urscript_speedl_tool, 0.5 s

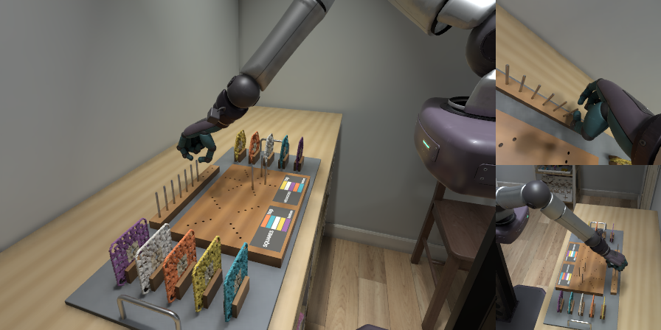R -138 334 722, -9 100 3, -94 -9 33, 6, tips 17 32 106, 18 62 108, 7 44 74, -10 40 66, -21 40 59. Base. Camera 421, 0 43 90, 100 0 0

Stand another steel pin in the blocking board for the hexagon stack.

speedl(in_tool([-0.001, -0.001, 0.016, 0.00, 0.00, 0.00]), a=5)
rq_move(240)
set_thumb([0.000, 0.000, 0.000])
set_index([0.000, 0.000, 0.000])
set_middle([0.000, 0.000, 0.000])
set_ring([0.000, 0.000, 0.000])
set_little([0.001, -0.002, 0.003])
set_base([0.000, 0.000, 0.000])
